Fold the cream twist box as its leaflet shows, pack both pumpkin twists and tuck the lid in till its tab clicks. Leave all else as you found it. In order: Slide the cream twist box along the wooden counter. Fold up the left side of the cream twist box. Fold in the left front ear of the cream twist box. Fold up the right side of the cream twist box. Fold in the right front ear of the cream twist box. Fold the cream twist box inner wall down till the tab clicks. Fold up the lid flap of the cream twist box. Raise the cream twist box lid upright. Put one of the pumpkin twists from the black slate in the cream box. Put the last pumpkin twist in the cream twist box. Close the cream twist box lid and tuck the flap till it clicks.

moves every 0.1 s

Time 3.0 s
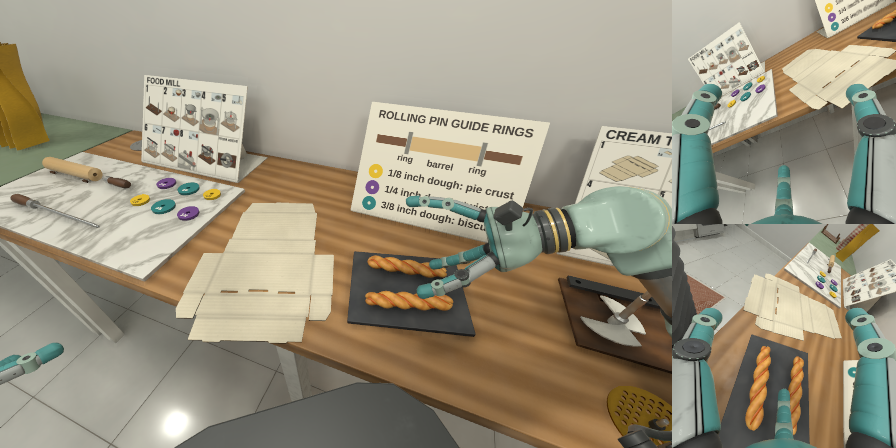C541 R536582326413544521525503597142t500418647i571541647m429541647e626596272 L393586295534529590594495466142t500582647i571459647m429459647e389627207 E485540

R499499499 L499499499
B500503498
B499510492
B498520483
R497497496 B497530474
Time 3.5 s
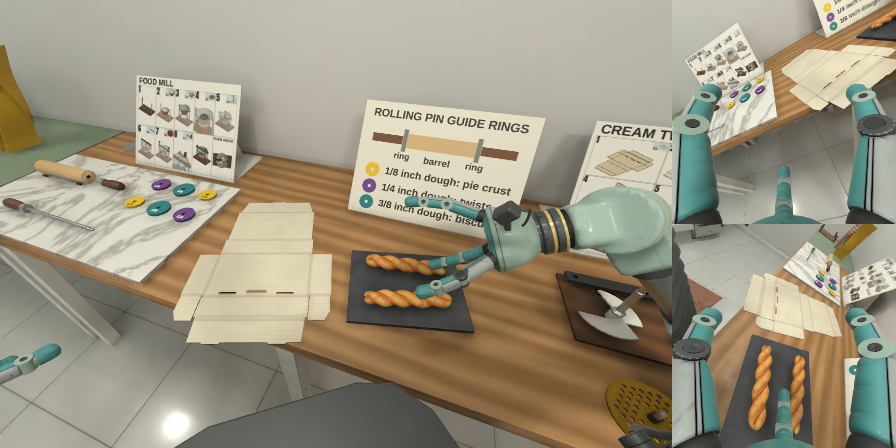C541 R534583325412544521525504597142t500418647i571541647m429541647e624596271 L392585293533530589594495467142t500582647i571459647m429459647e387627203 E485540

B496541465
B495549459
B495556453
B495562448
B495567443
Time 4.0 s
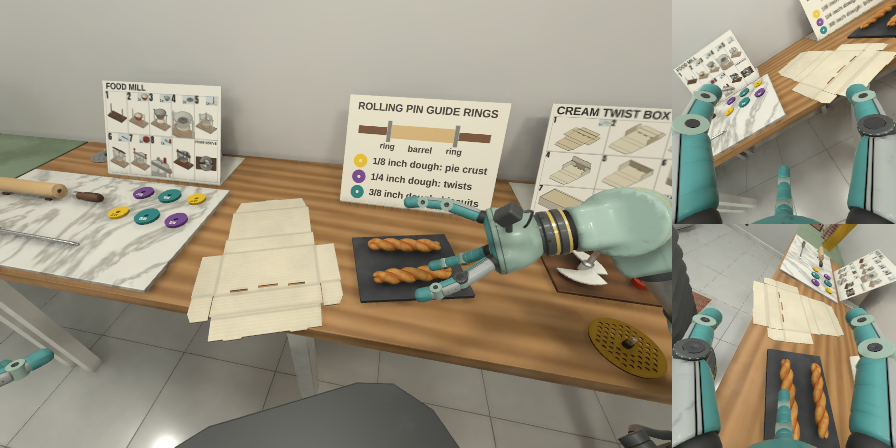C541 R534581324413544521525503597142t500418647i571541647m429541647e627596274 L391585292534529590594495466142t500582647i571459647m429459647e391627202 E485540

B495571440
B496573438
B495575437
L499501498 B495574437
R499500499 B495573439
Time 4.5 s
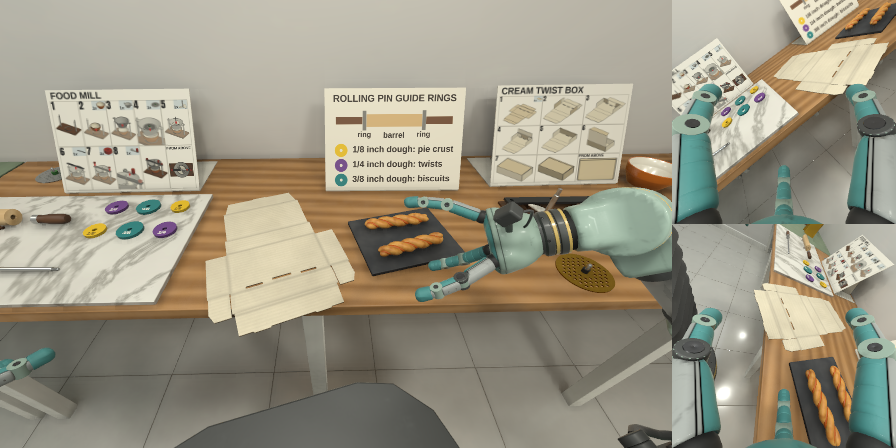C541 R535581324413544521525503597142t500418647i571541647m429541647e628596274 L392586292534529590594495466142t500582647i571459647m429459647e393628202 E485540

B496570441
B496566445
B495558451
B495550457
B495541464
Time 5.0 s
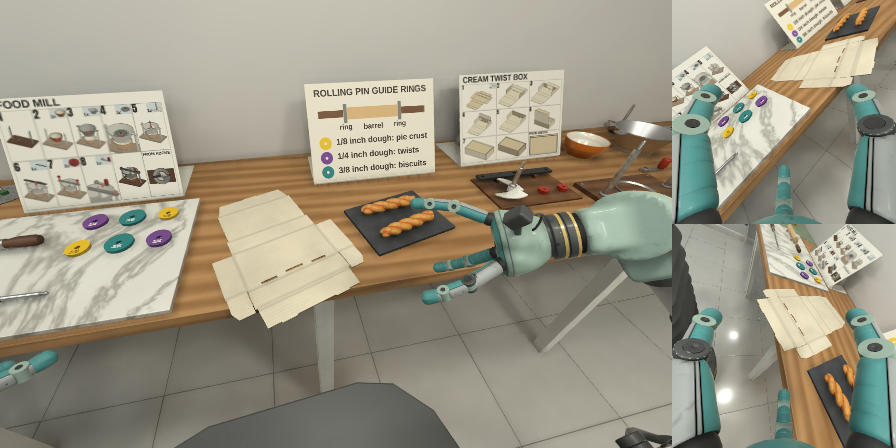C541 R537581323413544521525503597142t500418647i571541647m429541647e630597269 L395586291534529590594495466142t500582647i571459647m429459647e393628201 E485540

B497532472
B498523481
B499513489
hold
hold
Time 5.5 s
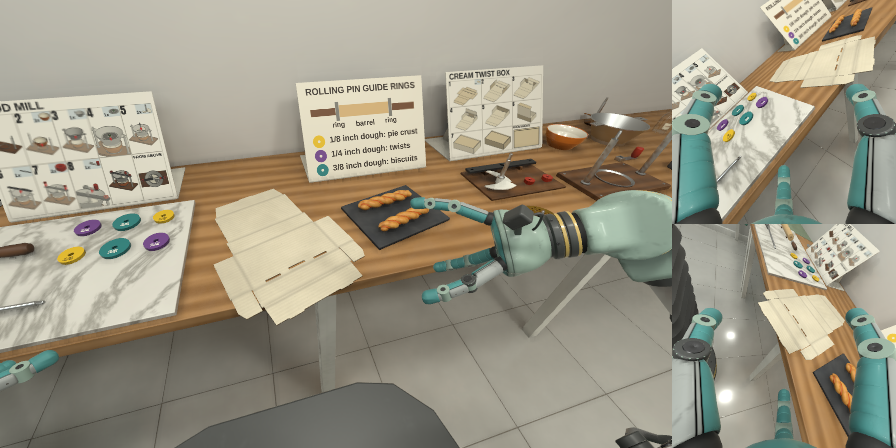C541 R537581323413544521525503597142t500418647i571541647m429541647e629597266 L395586291534529590594495466142t500582647i571459647m429459647e391628201 E485540

hold
hold
R500500497
hold
hold
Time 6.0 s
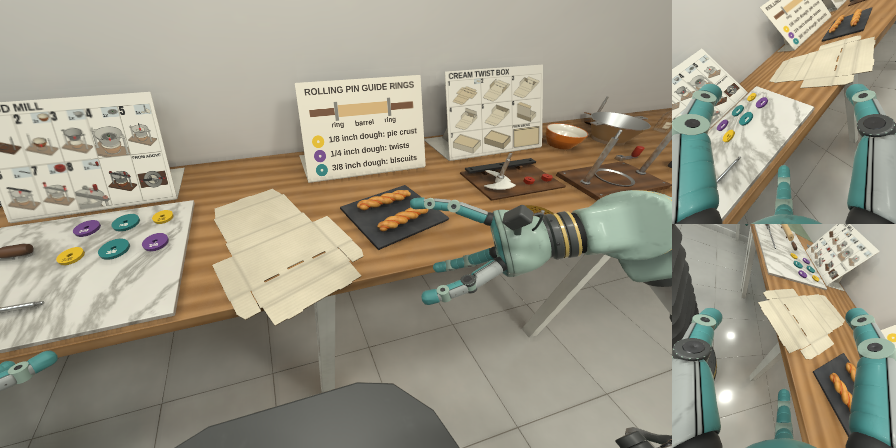C541 R537581322413544521525503597142t500418647i571541647m429541647e628597266 L395586291534529590594495466142t500582647i571459647m429459647e391628201 E485540

hold
L501501498 E502501
E517506
L500501498 E540515
E560523
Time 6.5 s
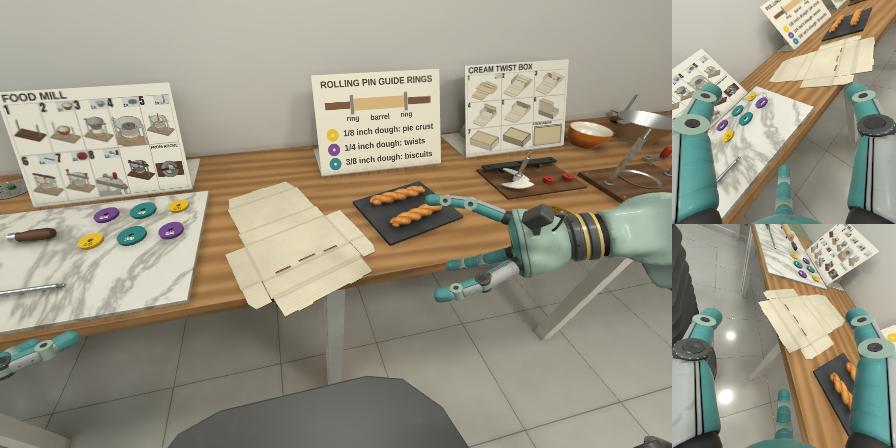C543 R544581319415544528533503594142t500418647i571541647m429541647e631596256 L400585299541529587591495459142t500582647i571459647m429459647e389627209 E489542

E562524
hold
hold
hold
hold
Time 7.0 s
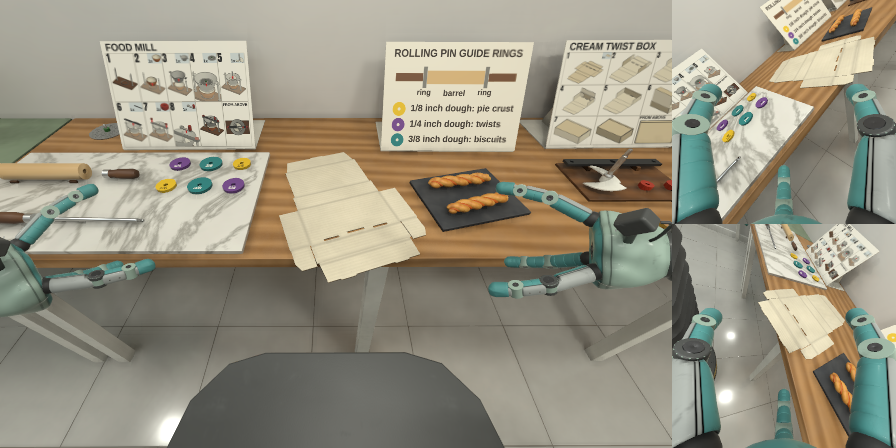C547 R561579310421544543550503587142t500418647i571541647m429541647e634595232 L415583317556529578582495443142t500582647i571459647m429459647e388625231 E500546

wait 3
Rt500499500
Rt500494497i506503497m494503497
Rt500484490i514508491m486508491
Rt500476483i521512485m479512485
Rt500479483i520512484m480512484
Rt500487489
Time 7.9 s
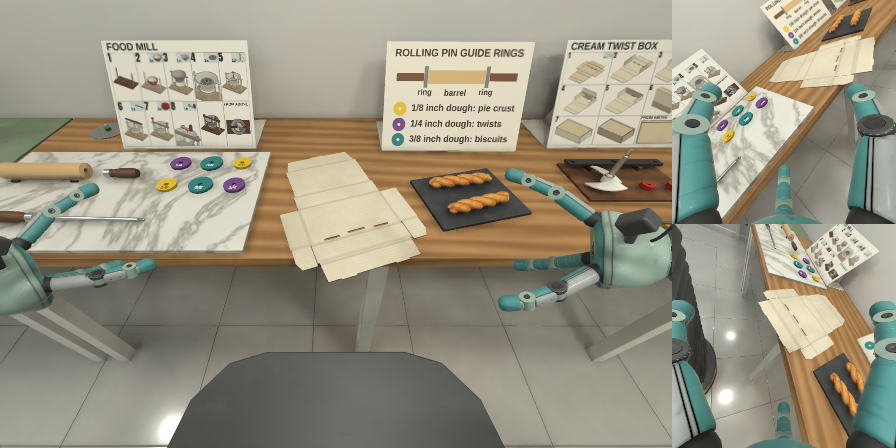C547 R561579310421544543550503587142t500395632i589551634m411551634e634595232 L415583317556529578582495443142t500582647i571459647m429459647e388625231 E500546

Rt500496495
Rt500499499
hold
R499501499498501501500 L501500499499501498500t500494500i495503500m505503500
R496502505493503505500 L504499501496504493500t500488500i489506500m511506500
R492502511488505510500 L508498504492507487500t500488500i490506500m510506500
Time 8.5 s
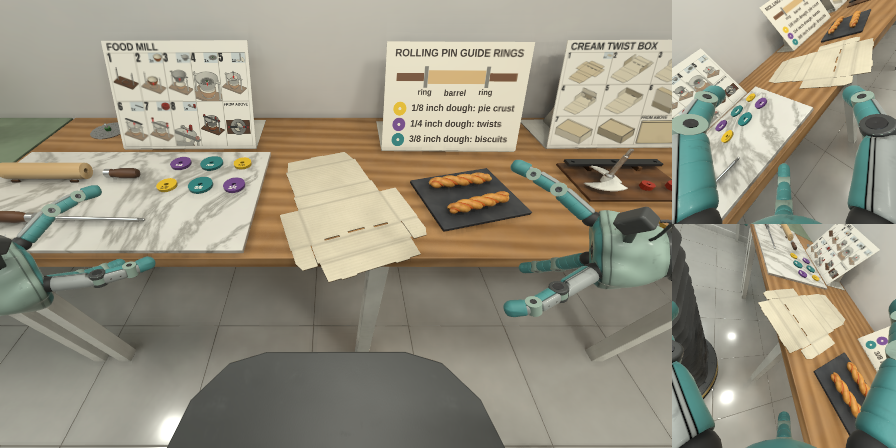C547 R560579310421544543550506586142t500391627i595555629m405555629e634595232 L416583317557529577581493442136t500576647i566462647m434462647e388625231 E500546

R490502516483507513500 L510497506488508484500t500491500i491505500m509505500
R488502518481508514500 L511496507486509482500t500494500i490506500m509506500
R488501519480508514500 L512494506484509483500t500495500i490506500m510506500
R487501519480507513500 L513493506483508484500t500495500i491506500m510505500
R487500519480507513500 L513491506481507486500t500494500i490506500m510505500e493486536
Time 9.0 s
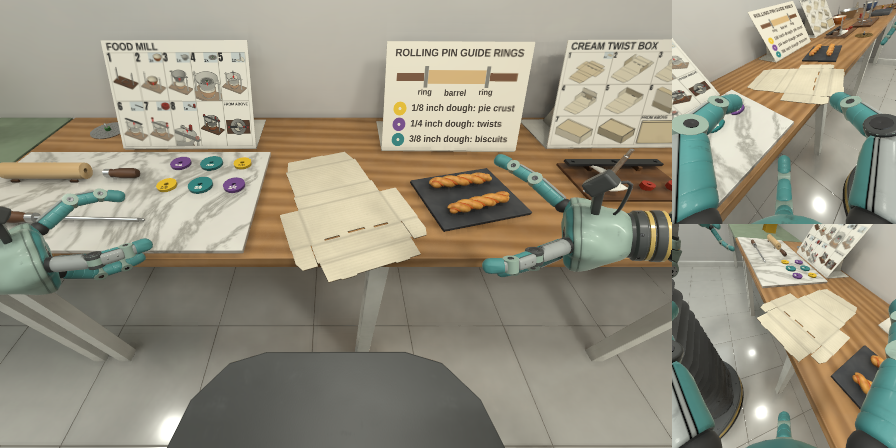C547 R556580318418540540555536576142t500391627i595555629m405555629e632596240 L421581319572528564569464438105t500564647i551471647m449471647e386623240 E500546

R487499520479506512500 L513490506480506487500t500493500i490506500m510506500
R487498520478506512500 L513489506479506488500t500492500i491505500m509506500
R487498521478505511500 L513489506478505489500t500491500i496502500m504503500
R487498521478505510500 L513489506477503491500t500491500i497502500m503502500
R486497522477505509500 L513490506476501492500t500491500
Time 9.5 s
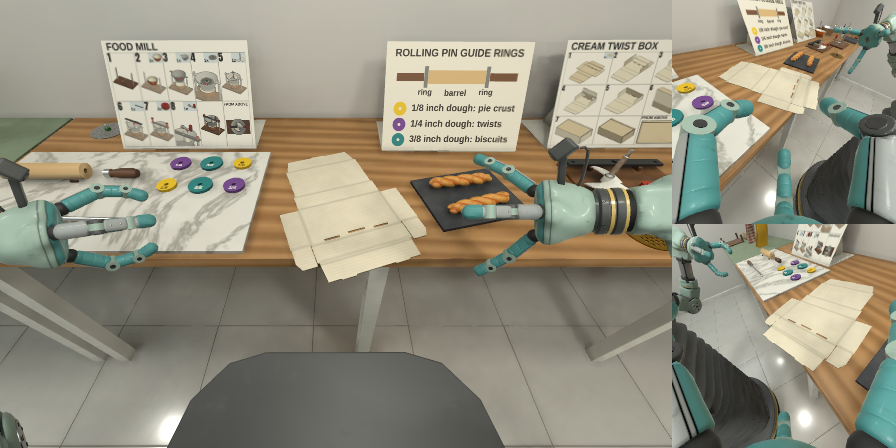C547 R550579327414538535552564556142t500391627i595555629m405555629e629596252 L426578322581532549557437448081t500552647i541477647m459477647e383616251 E500546

R486496522477505508500 L513490506476500494500t500501499i496502499m504502499e495479535
R485496522476505507500 L513490506476499494500t500494499i487507498m513507498
R485496523476505505500e477496547 L513491506476498495500t500499500i499500500m501500500
R485496524476504504500 L513491505476496496500t500496500i503498500
R485495524475504502500 L512493505476494497500
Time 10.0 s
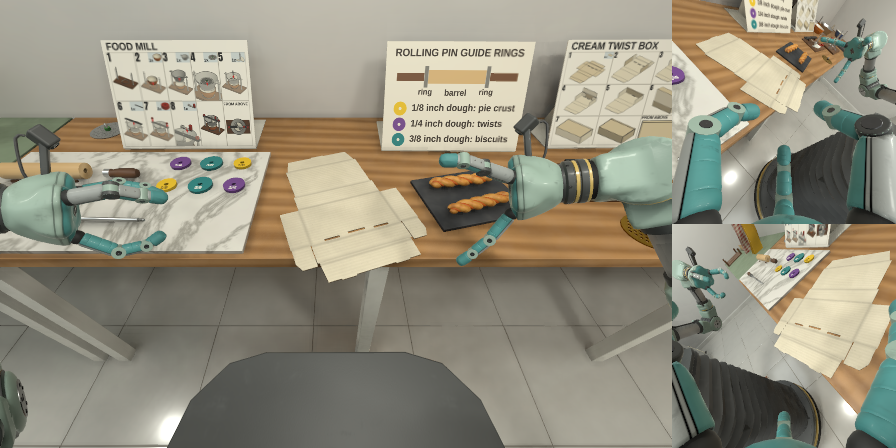C547 R545577336413540528547583528142t500391627i595555629m405555629e623595267 L432574325583541538552419473070t500546647i536479646m464479646e381609262 E500546

R484496525475505501500 L512494504476493497500i503498500m497498500
R483496525475506499500 L512495504476492497500
R483497525476506498500 L512497505477492498500e506486527
R483497525477506496500 L512498505477491498500
R483498526477507494500 L512500505478490498500
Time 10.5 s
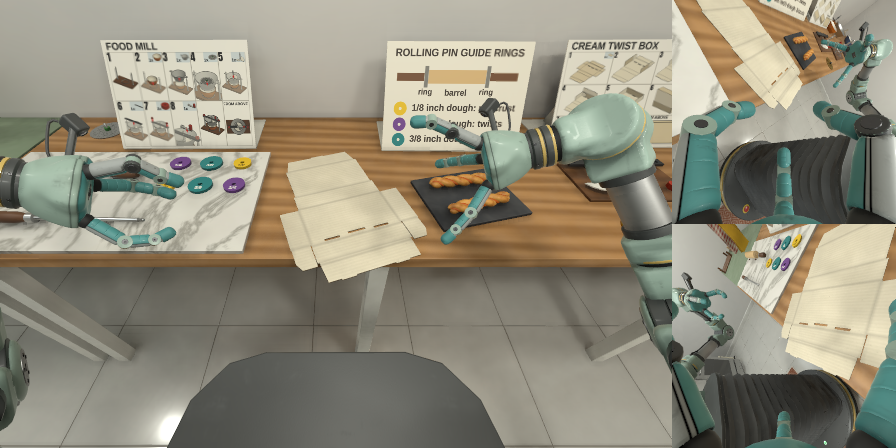C547 R538576347415549518549587496142t500391627i595555629m405555629e616588282 L437572327581550531551414506074t500545646i539477646m461477647e381602270 E500546

R483500526478509492500 L512501504478488498500
R482501526479510490500 L512503503479488499500
R482503526480511489500 L511505503479487499500
R482505526482512488500 L511506503479486499500
R482507526483513487500 L511508504480485499500
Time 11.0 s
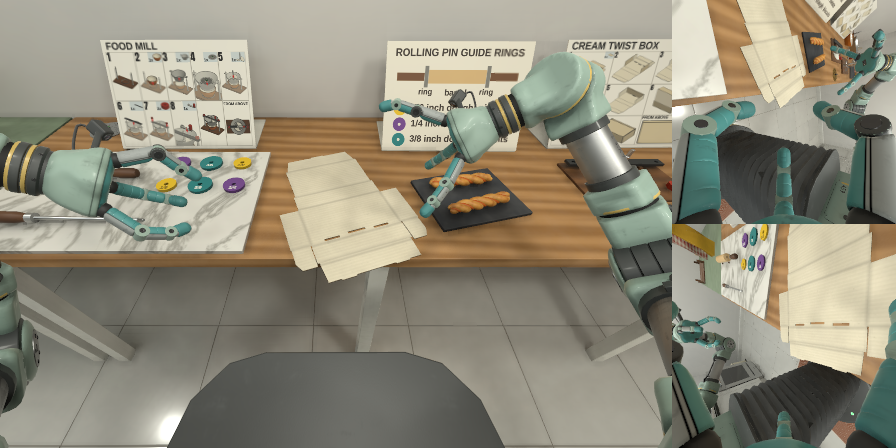C547 R532577358423563512556575464142t500391627i595555629m405555629e607577296 L441574329577558528546420540074t500545646i539477646m461477647e383599276 E500546

R482509525485515486500 L511509504480485498500e513500516
R482511524487516485500 L511511504481484498500e515502515
R482513524490517484500 L511512503481484498500e515504514
R483515523492518484500 L511513503482483498500
R483517523493519484500 L511514503482483498500
